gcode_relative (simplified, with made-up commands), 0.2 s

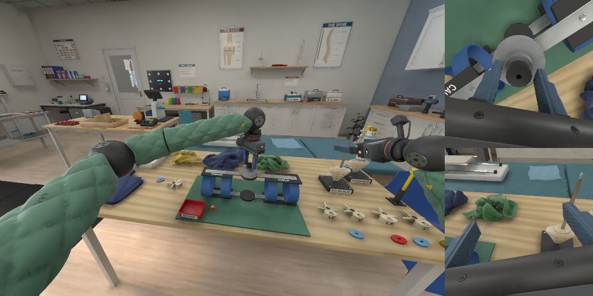R 523 -647 315, 93 -20 -29, -16 -97 17, 110. L 680 -302 194, 0 1 -100, 95 31 0, 42. Base. Camera 149 -31 537, 88 -24 -41, -26 -97 0

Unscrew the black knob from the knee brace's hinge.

T2 G91 G1 X0.1 Y-0.7 Z-0.7 A0.0 B0.1 C-0.2 S26.5
